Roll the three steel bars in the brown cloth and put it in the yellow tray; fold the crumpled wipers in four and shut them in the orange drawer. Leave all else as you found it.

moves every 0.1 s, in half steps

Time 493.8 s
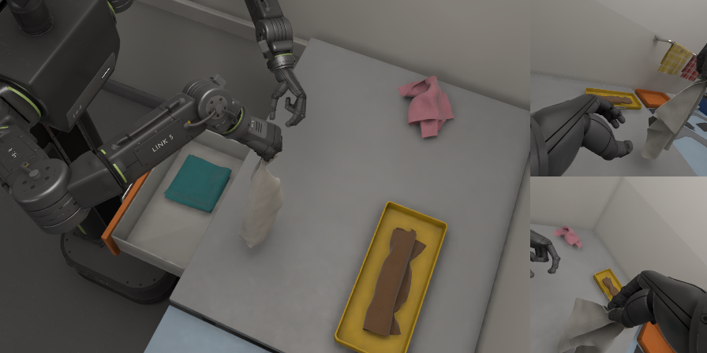C562 R499739392500600500600500496000t511531605i520540605m506543606r491536547l482535543e414699348 L508769431461551423409492541028t513481604i520441605m505440605r492466555l482468551e472733542

R498498499500464500500 L487484477495490518500
R498498499500464500500 L487484477495492518500
R498498499500464500500e499516490 L487484475495492518500
R496498499502464499500 L485484475495492520500
R496500499502464499500 L485484475495490518500
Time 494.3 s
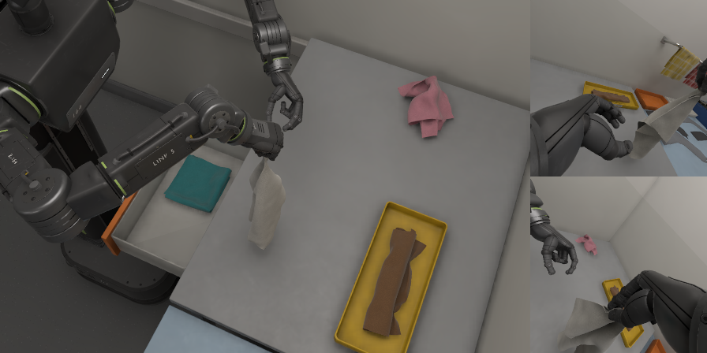C562 R499738392500600500598500521000t511531605i520540605m506543606r491536547l482535543e414702346 L506766427459543419409481536028t513481604i520441605m505440605r492466555l482468551e474731539

R496500499502464499500 L485484475495490518500
R498500499500464500500 L485484475495490518500
R498498499500464500500 L485484477495492518500
R498498499500466500500 L485484477495492518500
R496498501500466500500 L485486477495492518500
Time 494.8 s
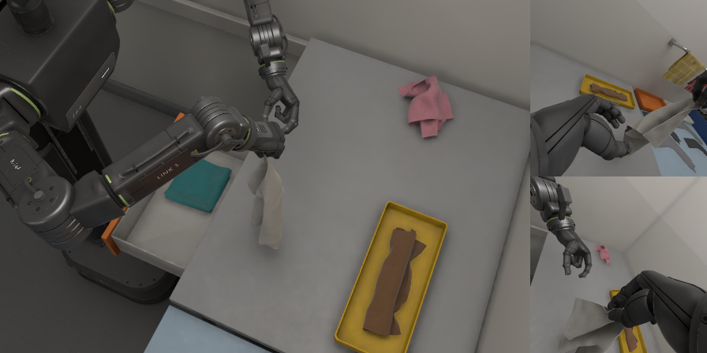C562 R499739392499600500590501543000t511531605i520540605m506543606r491536547l482535543e415707345 L504763422460535416410471531028t513481604i520441605m505440605r492466555l482468551e475731537

R496498501500466500500 L485484475495490518500
R496498501502470499500 L488486478496492516500
R498500499502476499500 L489488484497494513500
L493492490
R496500499500492500500
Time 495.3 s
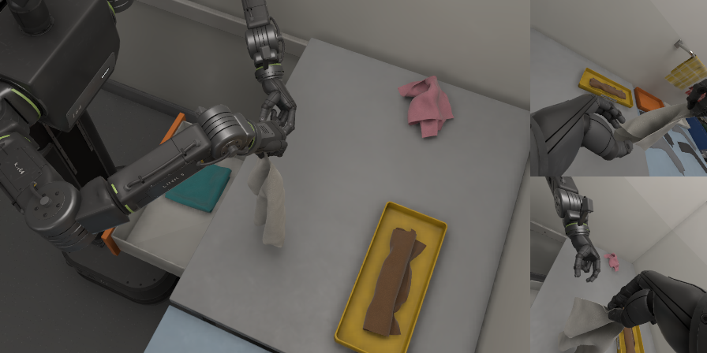C562 R499739392499600501581500558000t511531605i520541605m506543606r491536547l482535543e416710345 L502760419460529413411463528028t513481604i520441605m505440605r492466555l482468551e477731535

R496498501 L495498497
hold
hold
hold
hold
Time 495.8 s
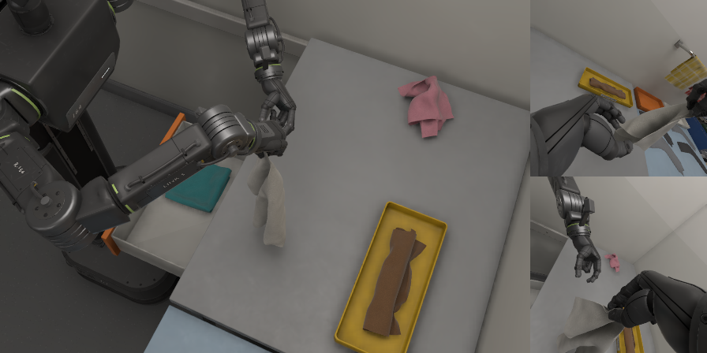C562 R499739392499600500581500559000t511531605i520541605m506543606r491536547l482535543e416710345 L502760418460529413412463528028t513481604i520441605m505440605r492466555l482468551e477731535

hold
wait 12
L493500491499500496500t500499500i500501500
L486504481496502493500t500494499i499503499m500502499r500500499l501500499e508504485
L480508464494504487500t500498500i500502500m500502500r500501500
L475512453492504486500t500498500i500501500m500501500
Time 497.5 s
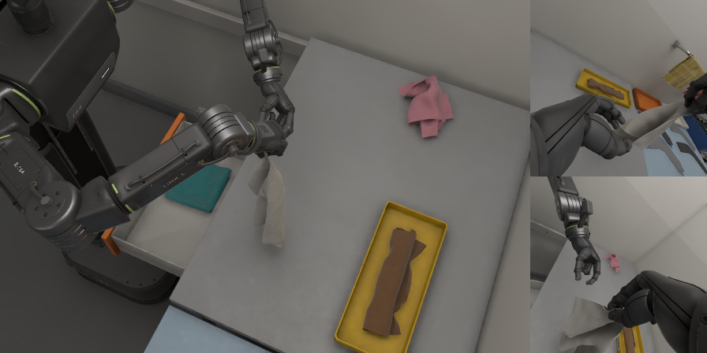C562 R499739392499600500581500559000t511531605i520541605m506543606r491536547l482535543e416710345 L501761416460529413411466529023t513477604i520443605m505442604r492466555l482468550e478732533

L470514444494504487500t500495499i500503500m500503500r500500499l500499499
L470516444495502491500t499500500i500500501m500500501r500500501l500499500
L474514451t500496499i500502500m500502500r500500499
L479512460t500503501i500499500m500500501r500500501l500500501
Lm500501500
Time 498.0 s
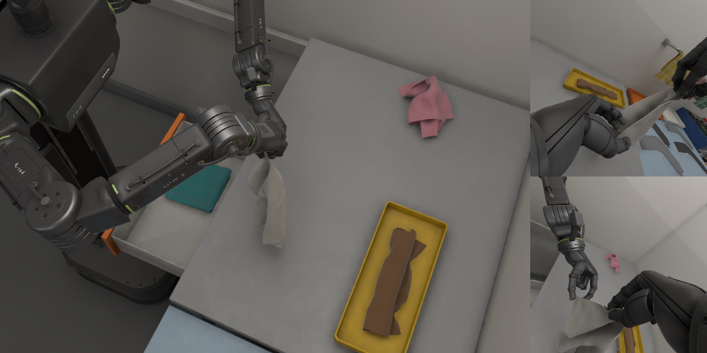C562 R499739392499600500581500559000t511531605i520541605m506543606r491536547l482535543e416710345 L497764407461529413409472532019t513475604i520444606m505443605r492466555l482467550e480740526

hold
L495500495
hold
hold
hold
Lt500497500i500502500m500503500
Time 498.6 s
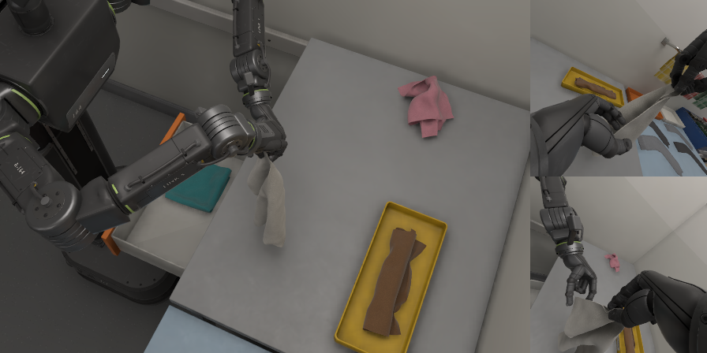C562 R499739392499600500581500559000t511531605i520540605m506543606r491536547l482535543e416710345 L496764404461529413409472532022t513478605i520443605m505443605r492466556l482467550e481741524

Lt500494500i500505500m500505500
Lm500505500
Lt500495500i500505500m500505500
Lt500495500i500505500m500505500
Lt500495500i500505500m500505500
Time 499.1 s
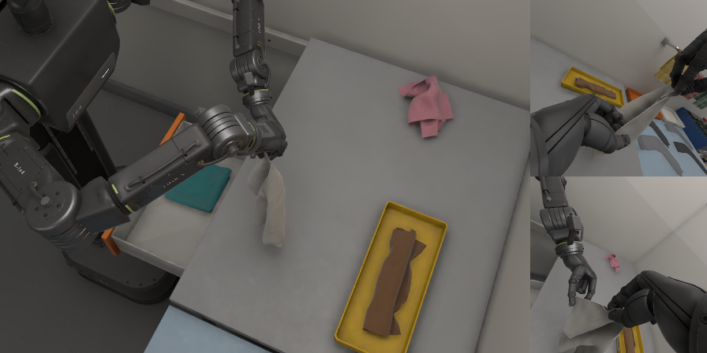C562 R499739392499600500581500559000t511531605i520541605m506543606r491536547l482535543e416710345 L496764404461529413409472532009t513471605i520449605m505450606r492466556l482467550e481741524

Lt500495500i500505500m500506500
Lt500495500i500505500m500506500
Lt500495500i500505500m500506500
Lt500494500i500506500m500506500
Lt500492499i500506499m500506499
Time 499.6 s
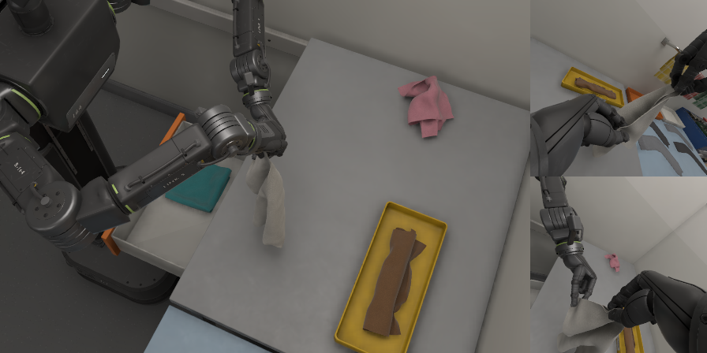C562 R499739392499600500581500559000t511531605i520540605m506543606r491536547l482535543e416710345 L496764404461529413409472532000t513467606i520456606m506456607r492466556l482467550e481741524

Lm500504498
Lt500488497i498506498m499508497r500500499l500500499
Lt501483495i497507497m498510495r500500497l500500498
hold
Lt501483495l501500498
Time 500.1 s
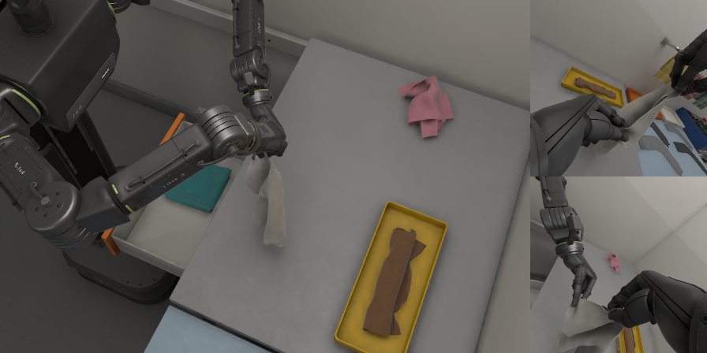C562 R499739392499600500581500559000t511531605i520540605m506543606r491536547l482535543e416710345 L496764404461529413409472532000t513466606i520457606m505458607r492466553l482467548e481741524

Li498508497r500500498l501499498
Lr500500498
Lr500500498l500500498
Lr500500498l500500498
Lr500500498
L499500502r500500498l500500498
Lr500499498
Ll500499498
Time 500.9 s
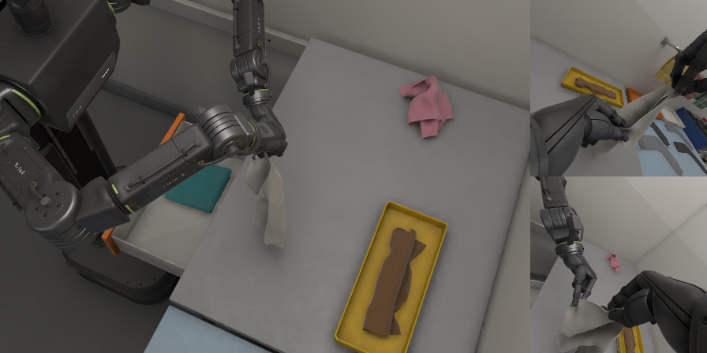C562 R499739392499600500581500559000t511531605i520540605m506543606r491536547l482535543e416710345 L496764405461529413409472532000t513466606i521458606m505458607r492466549l482466544e481741524

L496500501
Lr500499499
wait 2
R498498499499502498500 L499494502503502495500r499499499
R498498499499504498500t502513496 L504488505507502488500
R498498499500508500500e496490501 L507478510513504478500
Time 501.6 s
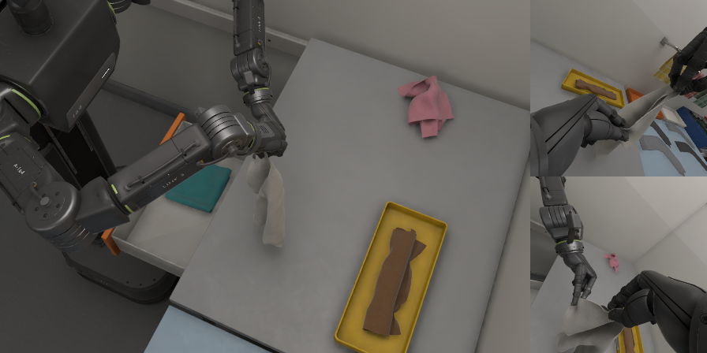C562 R499739392500600500581500558000t511531605i520541605m506543606r491536547l482535543e416710344 L496764405461532414409474532000t513466606i521458606m505458607r491464547l482465543e481740525

R497500497500512500500 L511470516516504469500
R499500496500516500500 L513464517521506463500
R499500496500516500500 L514462519522506461500e502446501
R499500496500516500500t502512496 L515462517522506461500e502446501
R499500496500516500500 L513462517522506461500e500450500
